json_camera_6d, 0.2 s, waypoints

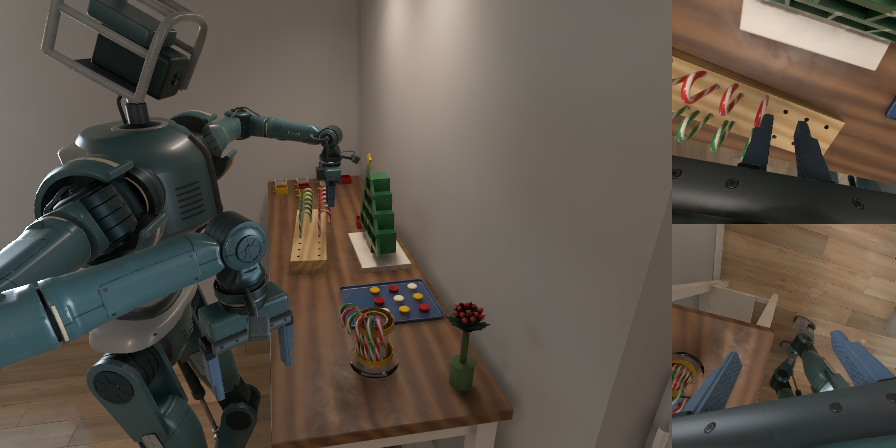R -117 211 619, 3 92 40, -80 26 -54, 96. L -18 -73 1396, -1 92 40, 19 40 -90, 24. Base. Camera 679, -3 -92 -40
{"right": {"position": [-0.117, 0.211, 0.619], "rotation": [0.596, 0.306, -0.742, -0.802, 0.263, -0.536], "gripper": 0.096}, "left": {"position": [-0.018, -0.073, 1.396], "rotation": [0.982, -0.063, 0.177, 0.188, 0.397, -0.899], "gripper": 0.024}, "base": [0.000, 0.000, 0.000]}

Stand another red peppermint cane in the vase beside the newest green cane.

{"right": {"position": [-0.117, 0.211, 0.620], "rotation": [0.596, 0.293, -0.747, -0.802, 0.264, -0.536], "gripper": 0.096}, "left": {"position": [-0.018, -0.073, 1.426], "rotation": [0.999, -0.004, 0.037, 0.036, 0.405, -0.914], "gripper": 0.024}, "base": [-0.001, 0.000, 0.000]}
